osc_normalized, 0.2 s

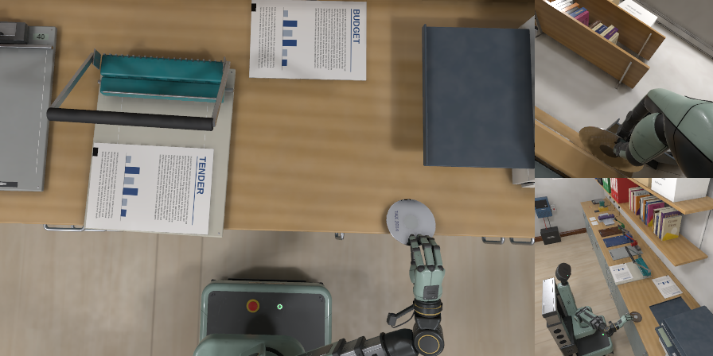R 466 -352 33, 93 9 -36, 36 4 93, 0, tips 16 39 124, 22 51 125, 4 50 125, -13 50 121. Camera 479 -10 1130, 11 1 -99, 3 -100 -1

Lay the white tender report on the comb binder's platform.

[-0.012, 0.000, -0.076, 0.000, 0.043, 0.000, 0.99, 0.000, 0.000, 0.000, 0.000, 0.000, 0.000, 0.000, 0.000, 0.000, 0.000, 0.000, 0.000]
